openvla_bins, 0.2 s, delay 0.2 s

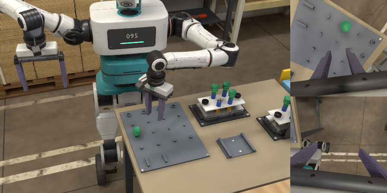R -362 -41 1198, -1 77 64, -99 10 -14, 128. L 38 72 1332, -1 77 64, -81 -38 45, 45. Base. Camera 991, 1 -77 -64

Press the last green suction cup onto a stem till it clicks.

128 128 128 128 128 128 255 110 138 123 128 128 128 90 128 128 128
